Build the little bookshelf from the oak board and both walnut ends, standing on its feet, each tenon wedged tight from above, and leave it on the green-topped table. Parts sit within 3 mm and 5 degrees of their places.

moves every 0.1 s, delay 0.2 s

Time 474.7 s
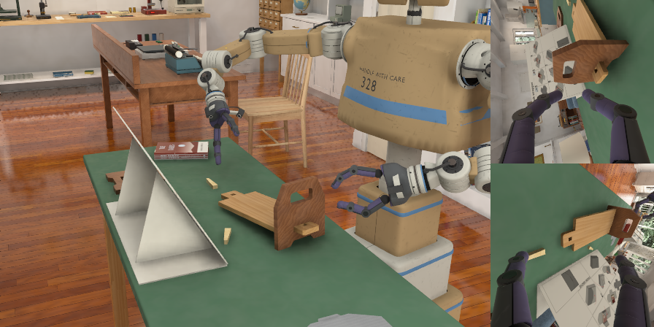C521 R484624622521564426545426449126t500425647i500574647e507564715 L552618521409534525532594489029t500523646i500477647e661617521

R479501549497478534500 L520498494498503489500e513469472
R479503549498478534500 L517498495499503490500e510470476
R481505547499479532500 L514498496499503493500e506476483
R484505539500482527500 L511498497499502495500e504483489
R488503528501487520500 L508499498499501496500e503486491
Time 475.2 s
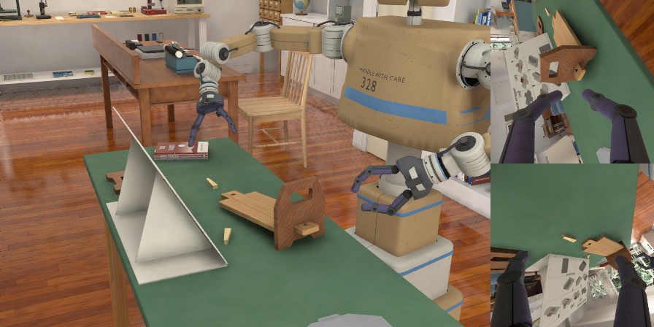C521 R472625649508569428594470482126t500425647i500574647e515560726 L563618517419552528550585483029t500523646i500477647e667603507

R494501515501493511500 L505499499e502491494
R499500506501497505500
R501499501
hold
hold
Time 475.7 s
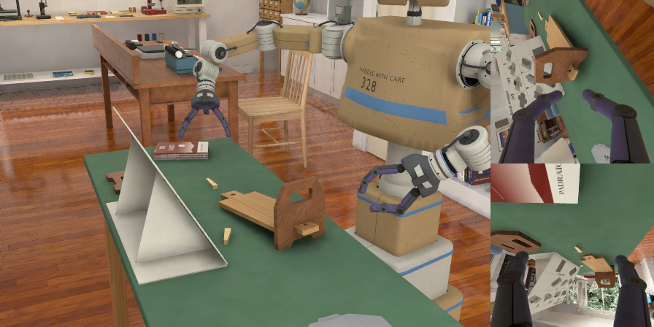C521 R466628662502571429600500502126t500425647i500574647e517560729 L566618516423557529554582481029t500523646i500477647e669597504

hold
hold
L502499500
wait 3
B499498503
B496490512
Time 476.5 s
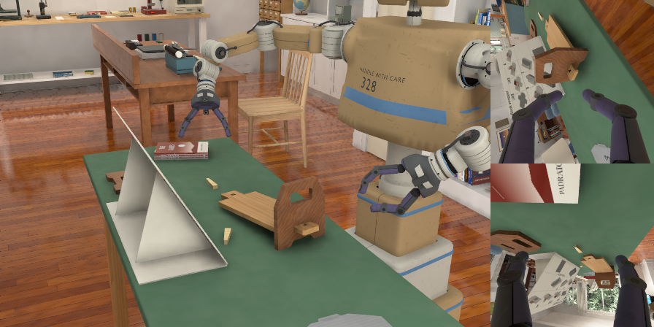C521 R466628662502571429600500502126t500425647i500574647e517560729 L566618516423557529554582481029t500523646i500477647e669597504

R501499500 B492480525
L501498503 B488470538
B484461549
B482455556
B481451561
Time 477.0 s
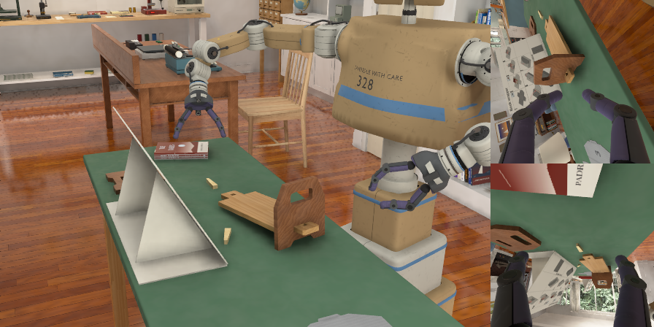C521 R461628659508571430599500511126t500425647i500574647e508560731 L574619523421557522555582486029t500523646i500477647e676597516

B480448564
B481448563
B482451560
B484459551
B486467541
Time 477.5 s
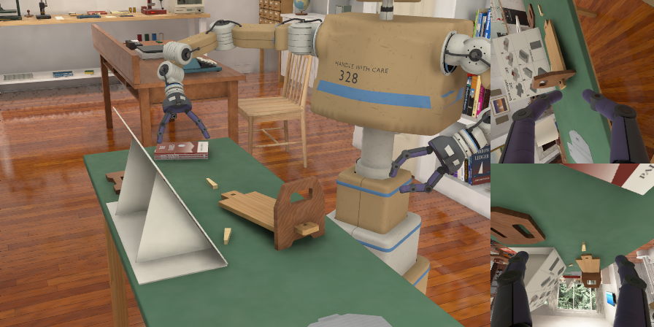C521 R449628651524571433594500533126t500425647i500574647e479560731 L589618544418557503557582499029t500523646i500477647e690597560

B490476530
B494486517
hold
hold
hold
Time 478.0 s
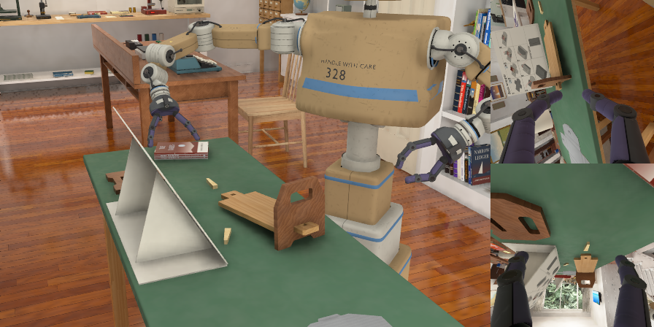C521 R443628646531571437590500544126t500425647i500574647e462560728 L595618555418557494557582506029t500523646i500477647e694597587

hold
hold
R498501497t500512500i500488500
R495504490
R489510482t500510499i500490499
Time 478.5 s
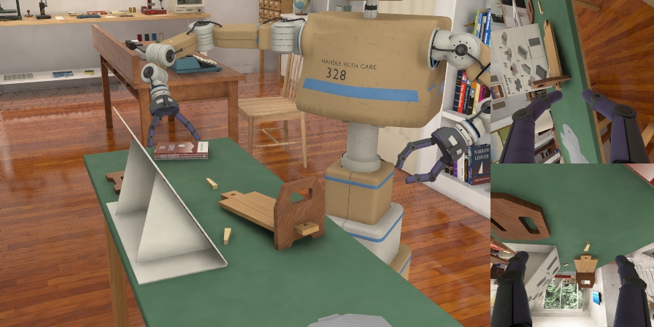C521 R443628646531571436590500544126t500426647i500574647e462560728 L595618555418557494557582506029t500523646i500477647e694597587

R484514476t500507499i500491499
R482516473t500506499i500490499
R482515474500501501500t500506500i500489500
R486511480t500506500i500488500
R492506487t500507500i500488500
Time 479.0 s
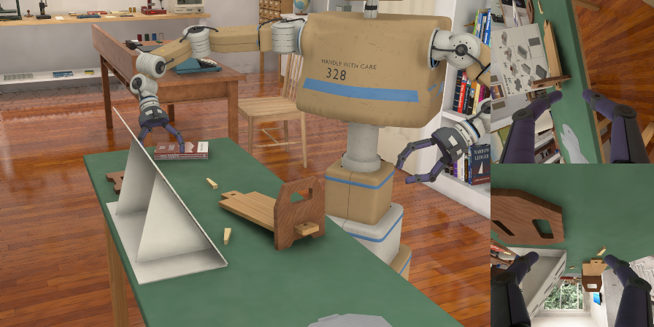C521 R435635634532571437590499544097t500442646i500556647e458563713 L595618555418557494557582506029t500523646i500477647e694597587

R497502495t500507500i500488500
Rt500507500i500488500
Rt500508500i500488500
Rt500508500i500488500
Rt500508500i500488500
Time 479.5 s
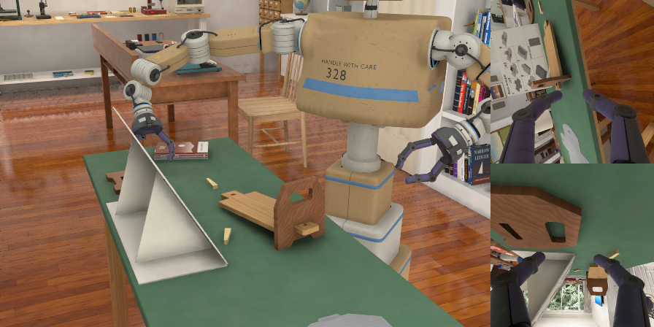C521 R432638629531571436590500543071t500452646i500539647e458566703 L595618555418557494557582506029t500523646i500477647e694597587

Rt500508500i500489500
Rt500512500i500495500
Rt500512500i500496500
R501499500t500512500i500498500
R500503501t500502499i500494499
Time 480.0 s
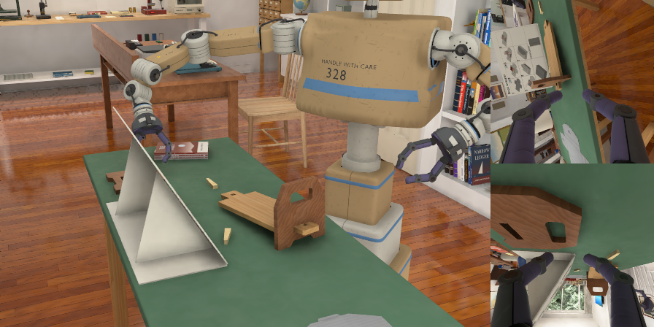C521 R432638629530571436590500543042t500466646i500525647e458566703 L595618555418557494557582506029t500523646i500477647e694597587

R500508501t500510497i500481494
R500513501t500503499i500497499
R501517501t500511498i500490497
R501516502t500499502i500510503
R501513502
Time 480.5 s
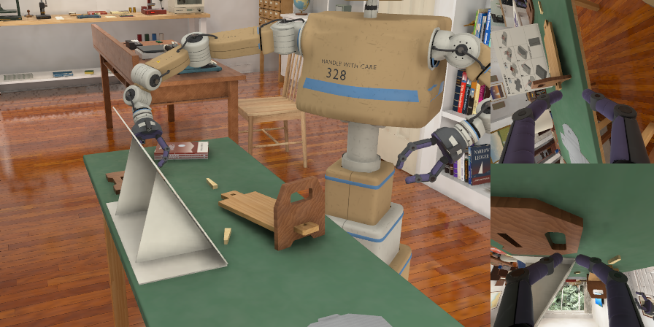C521 R431643630531571437590500543019t500478644i500514644e458568701 L595618555418557494557582506029t500523646i500477647e694597587

R501509501
R501506500
hold
hold
Rt500505500i500496500 Lt500505500i500495500
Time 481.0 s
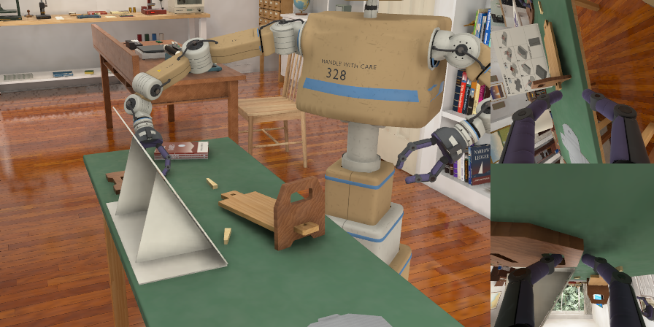C521 R431649630531571436590500543028t500477646i500522646e459572699 L595618555418557494557582506029t500523646i500477647e694597587

Ri500495500 Lt500517500i500483500
Rt500505500 Lt500528500i500472500
Rt500506500i500495500 Lt500536500i500464500
Rt500506500i500499500 Lt500537500i500465501
Rt500503500 Li500473499
Rt500511495i500484493 Lt500512499
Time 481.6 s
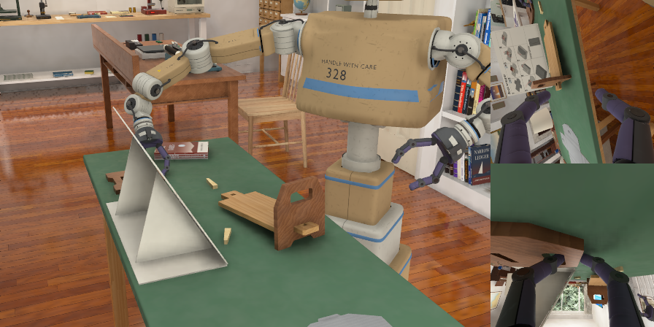C521 R431649630530571436590500543020t500481646i500518647e459572699 L595618555418557494557582506080t500549647i500453647e694597587

R502500501t500522489i500467483 Lt500503499
Rt500531482i500456471
Rt500529483i500457473
Rt500530483
R502498501t500529483 L498498502497503499500
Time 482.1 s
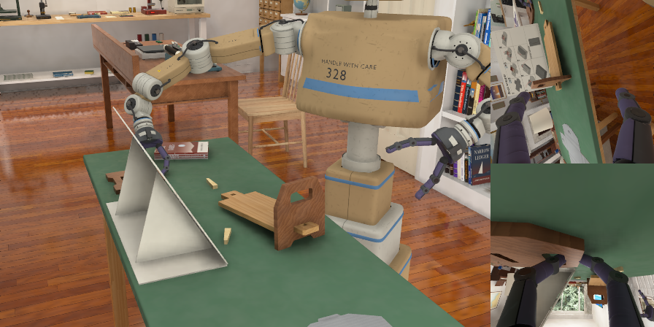C521 R431649630530571436590500543016t500485646i500517646e459572699 L595618555418557494557582506126t500574646i500427647e694597587

R502496501 L493498503493507497500
R501494501t500527485i500459475 L485497506487513494500e487489480
R500491500499500500500t500522489i500466482 L479496508481519492500e481483472
R501488500t500516493i500474489 L476495509478523491500e474480468
R501486501t500518492i500472487 L475495510478524491500e471479469
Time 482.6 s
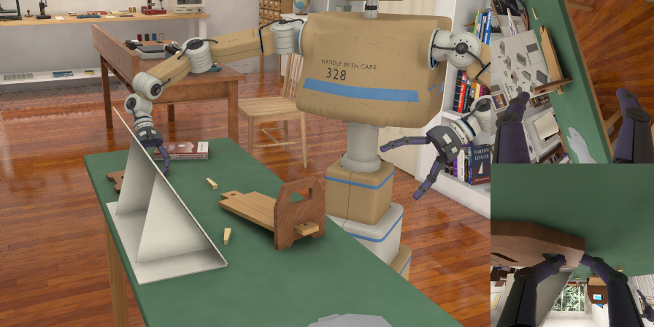C521 R432649630530571437590500543015t500485645i500517646e459572699 L592618556420560496560579491126t500575646i500427647e691595583

R501482501t500521490i500468484 L474494511477526492500e467476470
R502480501t500525487i500464480 L474494510479527492500e465476473
R502477501t500527485i500461477 L474495510480527492500e462473475
R502474500t500530483i500458473 L473495510480528492500e460470478
R502474501 L474495510481529493500e461467482
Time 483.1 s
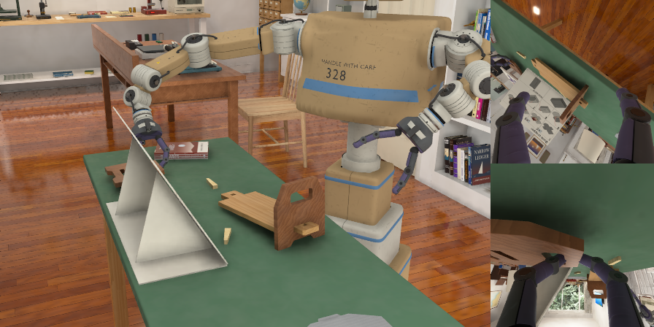C521 R431642630530571436590500543016t500484646i500516646e458568702 L578616561430572503553555436126t500575646i500427647e676583567

R502472501 L474494510482530494500e459465486
R501473501 L474494510483530495500e458465490
R502474500 L474495510483530495500e458468495
R502478500 L475495509485530496500e457470498
R502482500 L477495509487529496500e459471502
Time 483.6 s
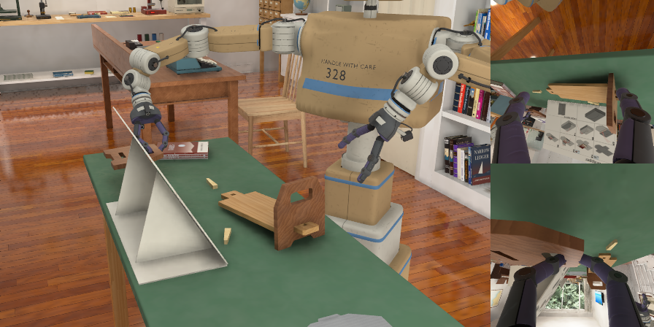C521 R431628630530571436590500543015t500484646i500516646e458561706 L563615567444582511512522403126t500575646i500427647e655565559

R503487500 L482496507490522497500e467479503
R503490500 L489497505493514499500
L496498503496507500500
hold
R502498501 L501498500500500500500
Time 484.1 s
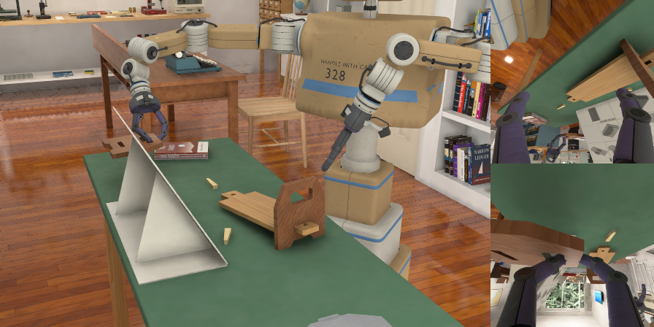C521 R431621630531571436590500543015t500484646i500516646e458557707 L552614571455588516469501405126t500575646i500427647e637553560

hold
hold
L502499501
B501501495
B505505483
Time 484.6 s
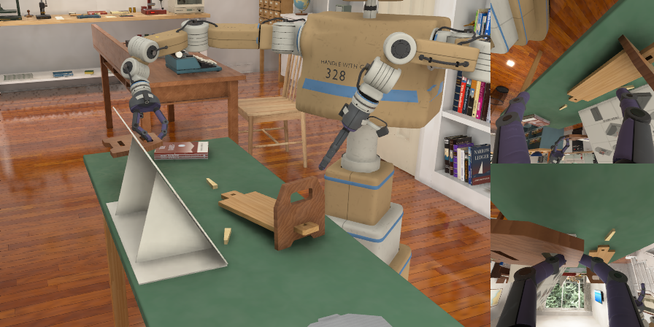C521 R431621630531570436590500543015t500484646i500516646e458557706 L551613571456588516467500406126t500575646i500427647e636553560

B509510470
B512514458
B516517446
B518519438
B520521431
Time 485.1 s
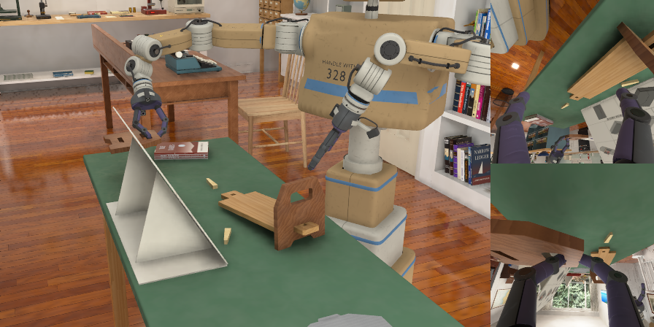C521 R429621639525571434594500535015t500484646i500516646e462557712 L544613570457588519459500409126t500575646i500427647e628553552

B522523425
B523523424
B523523423
B522523425
B520521432
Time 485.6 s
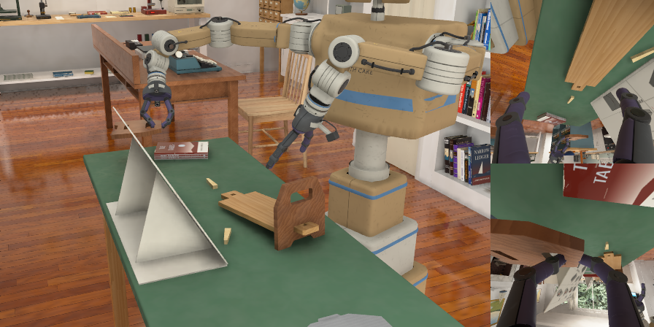C521 R429621666507570429599500510015t500484646i500516646e480557729 L523613570464588530437500422126t500575646i500427647e599553532

B517518442
B514515451
B511512461
B508508475
B504504489
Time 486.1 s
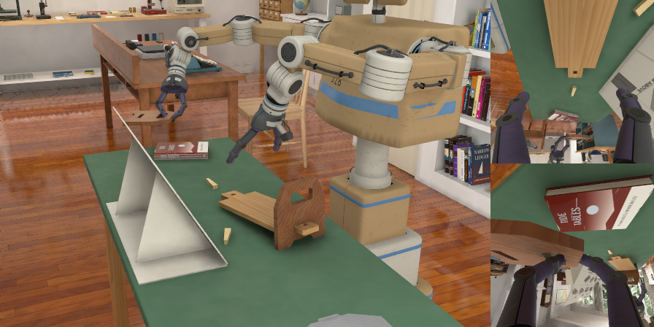C521 R435621691490570430599500486015t500484646i500516646e500557741 L503613576472588538420500440126t500575646i500427647e568553520

hold
hold
hold
hold
R504493495498502499500 L501500499
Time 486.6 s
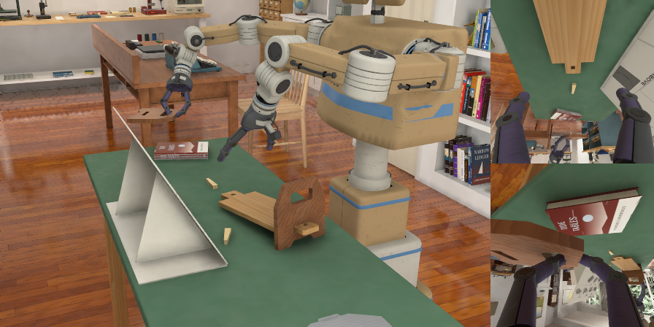C521 R437621696487570430598500482015t500484646i500516646e504557742 L499613578473588539418500443126t500575646i500427647e561553519

R507486490496504497500
R510478484493507494500 L502502500
R513471477490510491500 L502503500
R516468472488511488500 L502505499
R517469470486511487500 L502506499
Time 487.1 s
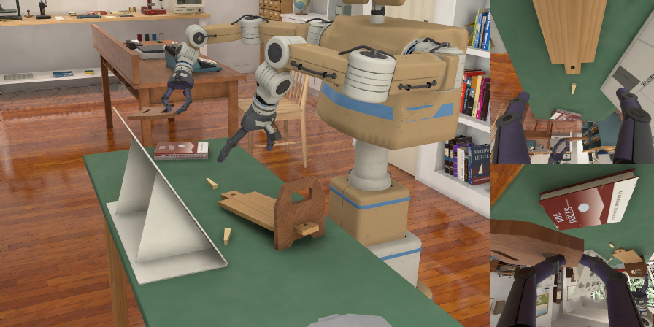C521 R439616692486567427597494476015t500484646i500516646e506557745 L499614578473588539418500443126t500575646i500427647e562553519

R518471468485512486500 L502507499
R519473466484512484500 L502509500
R520476464483511483500 L502510500
R520480462482511482500 L501512500
R521484461481511480500 L501513499
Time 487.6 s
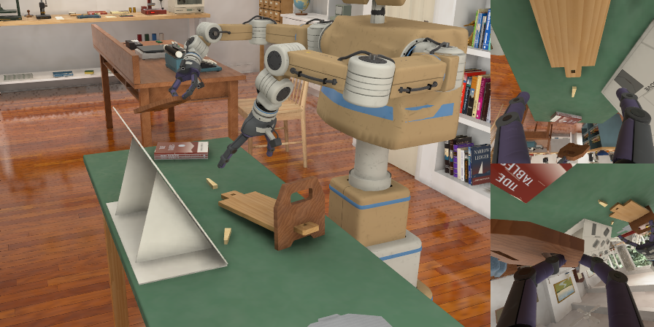C521 R447601676484551416584463461015t500484646i500516646e514560753 L500618577474588539418500443126t500575646i500427647e562556518

R521489461481509480500 L502513499
R522494459480508479500 L501513500
R522499458480507478500 L501513500
R522505459480506477500e489518488 L502513500
R522510460480504477500 L502512499
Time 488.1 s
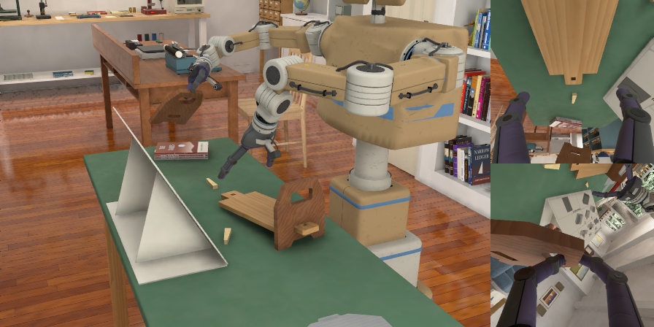C521 R457593654482527406556424467015t500484646i500516646e517565755 L499626577474588539418500443126t500575646i500427647e561560518

R521515460480503478500 L501511499
R520520461481502479500 L501509499
R520523462482501480500 L502507500
R519526464483500481500 L502506500
R518528468485499482500 L501505500
